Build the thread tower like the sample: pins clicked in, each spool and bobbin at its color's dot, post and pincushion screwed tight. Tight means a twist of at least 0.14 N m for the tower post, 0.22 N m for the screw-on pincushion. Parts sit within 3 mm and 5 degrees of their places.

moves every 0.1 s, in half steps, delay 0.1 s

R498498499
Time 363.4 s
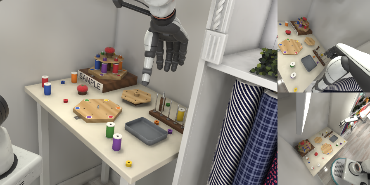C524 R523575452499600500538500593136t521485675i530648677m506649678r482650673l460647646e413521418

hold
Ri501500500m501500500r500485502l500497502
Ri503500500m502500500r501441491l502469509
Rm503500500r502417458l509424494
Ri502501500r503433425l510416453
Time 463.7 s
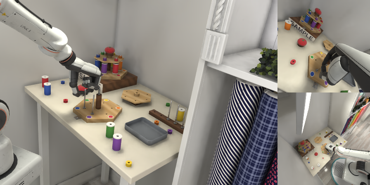C524 R460631514508600501573494568000t524555655i526576657m509564589r486562579l469560572e395522403

Ri502489494r499500499
Ri503489493l501500500
Rt501509495i502491494l501500500
R500498500t500503498i500497498
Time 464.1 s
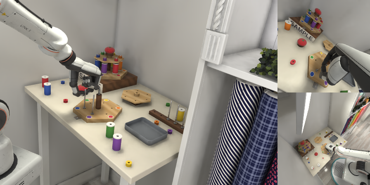C524 R460631514508600501573493568000t525555655i527575657m509564588r485561579l468560571e395522403

Rt499499500i499500500l499500500
Rt500498500i500501500l499500500
R501500498t500498500i499502500l501500500
Rt500497500i499503500l501500500
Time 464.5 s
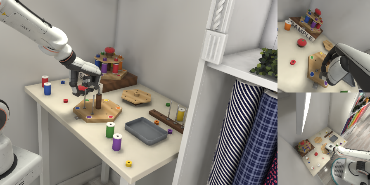C524 R460631514508600501573493568000t524553655i527576658m509564588r485561579l467560571e395522403

Rt500495500i499507500m500499503r500499502l501499502
Rt500491499i499511499m500498509r501496505l501499503
Rt500494499m500497511r501497508l502497507
Rm499498510r500499505l502497509
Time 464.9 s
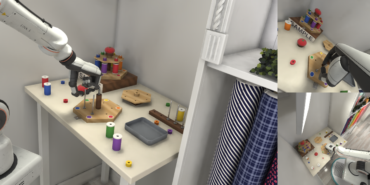C524 R460631514508600501573493568004t524548655i525584657m509563592r486559581l468559573e395522403

Ri500501500m499500508r499502506
R499500497t500501500m500502505r500501505l500500504
Rm500501503r500500503l500500503
R500500500i500499500r500500502
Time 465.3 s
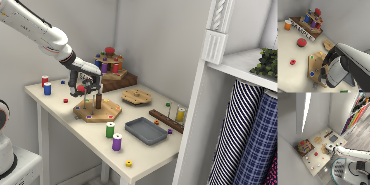C524 R460631514508600501573493568009t524545654i525589657m509561604r486559590l469556582e395522403

Rm500500501r500499502
R500490500l501500501
R501470498r500499502
R511450497
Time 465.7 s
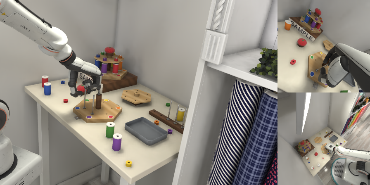C524 R460631514508600501573493568008t524545654i525588657m509562605r486558592l469556584e395522403

R528434498r500499501
R554442496499500502500
R582464493
R602486491499502504500
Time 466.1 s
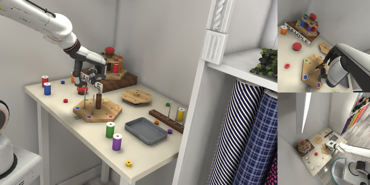C524 R466618514508600501573494568008t524546654i525588657m509562605r486557594l470556585e392522401

R610496491
R611500490499500502500
R611502490500500500500
R611502490500502500500
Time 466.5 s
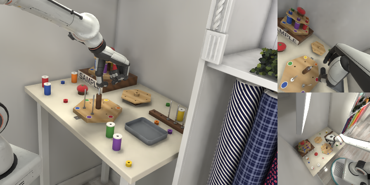C524 R492617512503600500573497568008t524546654i525588657m509562605r486557594l470556585e401520417

R609502489
R609502489500500500500
R611504490500500500500
R611504490500502500500
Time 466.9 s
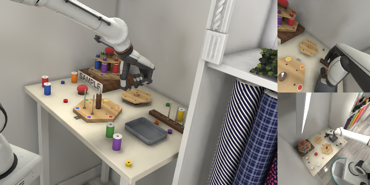C524 R512617510502600500573499568008t524546654i525588657m509562605r486557594l470556585e411521425

R606502490500502500500
R595502491
R587504490501500498500
R571504494
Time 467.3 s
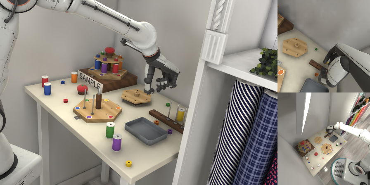C524 R538619508499600500573501568008t524546654i525588657m509562605r486557594l470556585e431526434

R558506496
R541508496
R522510497
R509508499
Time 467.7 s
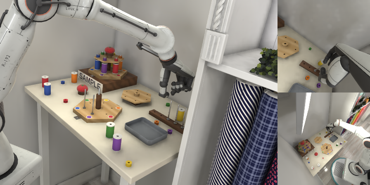C524 R549620507499600500573500568008t524546654i525588657m509562605r486557594l470556585e438529436

hold
hold
hold
hold
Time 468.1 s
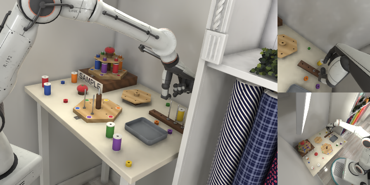C524 R551621507500600500573500568008t524546654i525588657m509562605r486557594l470556585e439530436

hold
R496496499
hold
hold
hold
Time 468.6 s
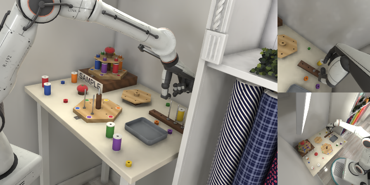C524 R551621507500600500573499568008t524546654i525588657m509562605r486557594l470556585e439530436

hold
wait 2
R497514501t500504500i500495500
R497532501
R497542501499500502500t500504501i500495500
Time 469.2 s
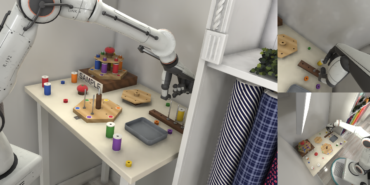C524 R550623508500600500573500568005t524548654i525586657m509562605r486557594l470556585e439530436

R499538502t500503501i501494500
R497528501t500503500
R498520499t500503500i501494500
Rt500504500i500494500
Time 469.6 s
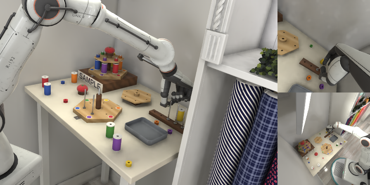C524 R550631508499600500573501568000t524552655i526579657m509562605r486557594l470556585e442532438

Rt500504500
Rt500500499i500499499
Rt501501498i501497497r500500499l500500499
R498498499t501504497i501495496m500500496r500501496l500500496
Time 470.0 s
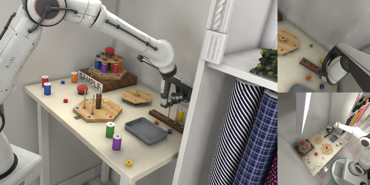C524 R551632508500600500573500568000t524553655i526576657m509562605r486557594l470556585e442532438

Rt501506497i501494497r500500496l501500496
Rm500500495r500500496l501501496
Rt500504499i501495498m500500495r500500496l501501496
R496496499t500502500i501497499r500500496
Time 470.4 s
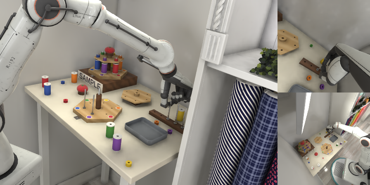C524 R551632508500600500573500568000t525554654i526576657m509562600r486557589l470556580e442532438

R496482499m500500496r500501496l500501497
R492468499m500500496l500501497
R467460498501500498500t499503498m500501497r499502498
R438462497501500496500i500497498m500501498r499502498
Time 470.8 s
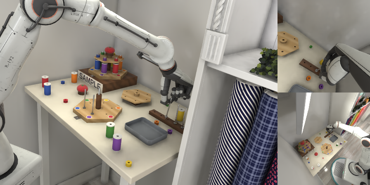C524 R549628508500600500573500568000t525554655i527575657m509562594r486558584l470558576e441531437

R413472495503500497500t500503498i500496498
R401484495503500497500t501504498m500500499
R396494496503500497500t501505498i501495498m500500498r500501498l500501499
R392498495503500497500i501495497m500501497r500501497l500501498
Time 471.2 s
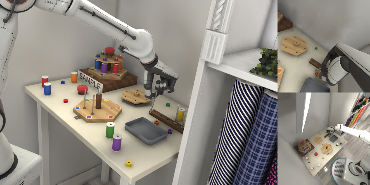C524 R531623508504600503574495568000t524554654i526575657m509563593r486560583l469558575e425524431

R392500495503500499500t501507497i501494497r500501497l500501498
R394500497503498499500
R398502496503498499500m500500499
R403502496i501493496r500501499
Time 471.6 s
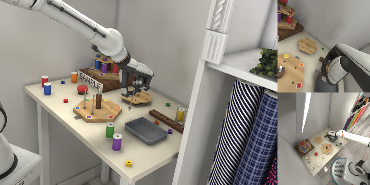C524 R505623507508600506573490567000t524554655i526575657m509564590r486560580l469559573e403520419

R413502497502500501500
R427504499
R439508499
R452508499499498502500
